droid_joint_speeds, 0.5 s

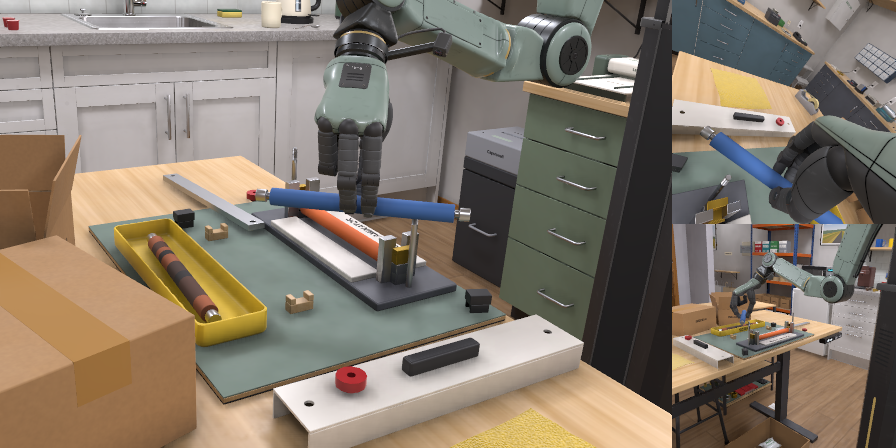R joints -21 11 99 28 -84 -45, 523 282 143, -1 1 -100, 35 94 1, 15, tips 20 39 148, 31 74 150, 8 74 149, -13 51 68. Torso joints 769. Base. Camera 714 1079 421, -19 -91 -36, -98 18 5

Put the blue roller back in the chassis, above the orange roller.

[0.12, -0.35, 0.55, -0.52, 0.12, 0.97, 1.00, 0.000, 0.000, 0.000, 0.000, 0.000, 0.000, 0.000, 0.000, 0.000, 0.000, 0.000, 0.000, 0.000, 0.000, 0.000, 0.000]
